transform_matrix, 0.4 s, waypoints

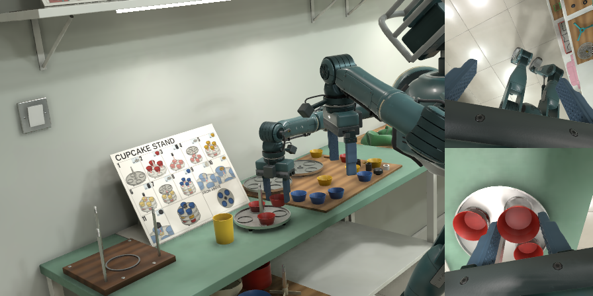R 493 -147 71, -1 -1 -100, -91 42 0, 53. L 311 268 302, 0 0 -100, 26 -97 0, 110. Base. Camera 366 1520 689, 16 -95 -26, -98 -14 -10
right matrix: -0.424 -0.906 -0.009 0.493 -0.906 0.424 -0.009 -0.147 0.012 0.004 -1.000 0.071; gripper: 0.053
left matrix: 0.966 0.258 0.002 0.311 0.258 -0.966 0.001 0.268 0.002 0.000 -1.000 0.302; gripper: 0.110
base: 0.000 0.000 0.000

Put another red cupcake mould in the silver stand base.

right matrix: -0.424 -0.906 -0.009 0.493 -0.906 0.424 -0.009 -0.146 0.011 0.004 -1.000 0.049; gripper: 0.046
